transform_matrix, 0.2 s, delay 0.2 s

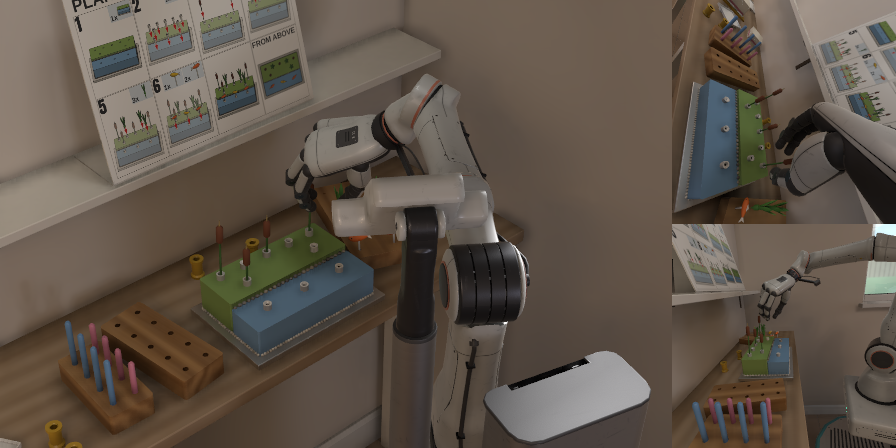R 536 -9 196, 41 -7 -91, 40 91 11, 34, tips 21 39 177, 34 95 178, 9 94 178, -14 57 94, -30 55 84. Base. Camera -924 670 1292, 74 -35 -58, -43 -90 0
matrix: -0.819 0.403 0.409 0.536 0.412 0.908 -0.070 -0.009 -0.400 0.111 -0.910 0.196; gripper: 0.034; thumb: 0.021 0.039 0.177; index: 0.034 0.095 0.178; middle: 0.009 0.094 0.178; ring: -0.014 0.057 0.094; little: -0.030 0.055 0.084
base: 0.000 0.000 0.000

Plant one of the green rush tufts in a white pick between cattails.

matrix: -0.844 0.464 0.269 0.573 0.465 0.883 -0.062 -0.089 -0.266 0.072 -0.961 0.161; middle: 0.009 0.095 0.178; ring: -0.014 0.057 0.093; little: -0.030 0.056 0.084
